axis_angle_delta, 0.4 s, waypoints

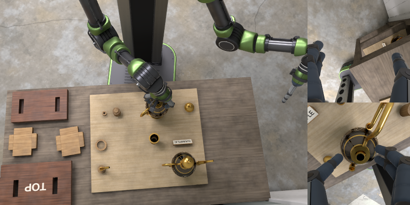R 430 112 169, 5 -5 -100, -33 -94 3, 61, tips 0 -39 146, 12 38 147, -12 38 147. L 304 701 162, 5 12 -99, 91 -42 0, 126, tips 0 75 145, 12 -74 147, -12 -74 147. Base. Camera 769 84 1388, -27 1 -96, -7 100 3

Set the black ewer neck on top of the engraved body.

right position: 5.4 4.3 4.0; rotation: 0.39 -0.86 -0.35 12.8; gripper: 6.1; thumb: 0.0 0.0 0.0; index: 0.0 0.0 0.0; middle: 0.0 0.0 0.0
base: 0.0 0.0 0.0
